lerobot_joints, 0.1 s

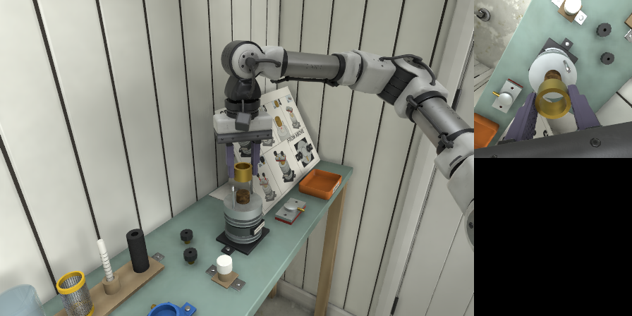R joints 46 111 -75 108 -65 96 -84, 669 99 177, 1 0 -100, 49 87 0, 40. Torso joints 525. Camera 276 469 445, 68 -61 -41, -67 -74 -2
{"j1.pos": 45.8, "j2.pos": 111.2, "j3.pos": -75.2, "j4.pos": 108.0, "j5.pos": -65.5, "j6.pos": 96.4, "j7.pos": -84.1, "grip.pos": 37, "t1.pos": 525.5}

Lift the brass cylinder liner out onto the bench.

{"j1.pos": 45.7, "j2.pos": 111.2, "j3.pos": -75.2, "j4.pos": 107.7, "j5.pos": -65.5, "j6.pos": 96.5, "j7.pos": -84.3, "grip.pos": 29, "t1.pos": 525.6}
